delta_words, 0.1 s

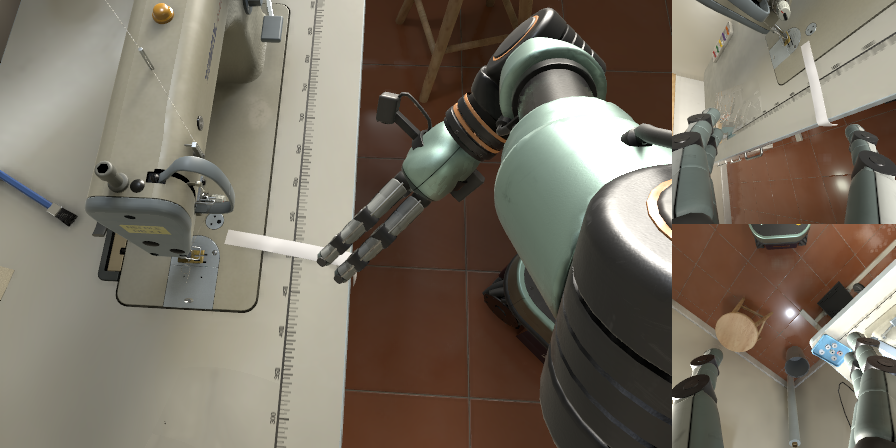R 210 291 712, 0 100 0, -75 0 -66, 126, tips 0 -75 146, 12 74 147, -12 74 147. L 8 527 180, -64 67 -37, 33 67 66, 126, tips 0 75 145, 12 -74 147, -12 -74 147. Camera 1401, -4 94 33, 100 4 0

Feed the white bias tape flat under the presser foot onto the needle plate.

R near 1 tipaway 0 L left 4 down 5 away 3 cw 2 tipleft 4
